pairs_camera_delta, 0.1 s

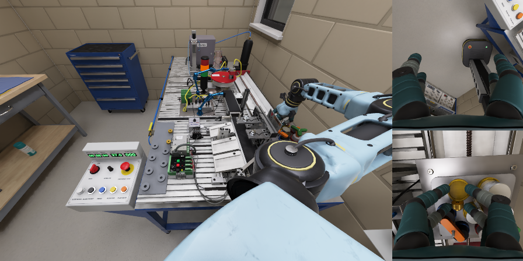R 436 -47 704, 2 57 82, 100 -1 -2, 22, tips 19 -19 131, 19 19 131, -19 19 131, -19 -19 131. L -445 231 141, 0 70 72, 70 -51 50, 112, tips 19 66 131, 19 -66 131, -19 -66 131, -19 66 131. Base. Head -46 46. Camera 567, 0 -70 -72

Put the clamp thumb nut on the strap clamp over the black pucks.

R: position x=+0 y=+3 z=+4 rotation rx=-0.1 ry=+0.1 rz=+0.0 grip=+1 thumb thumb_x=+0 thumb_y=+0 thumb_z=+0 index index_x=+0 index_y=+1 index_z=+0 middle middle_x=+0 middle_y=+1 middle_z=+0 ring ring_x=+0 ring_y=-1 ring_z=+0 | L: position x=+0 y=+0 z=+0
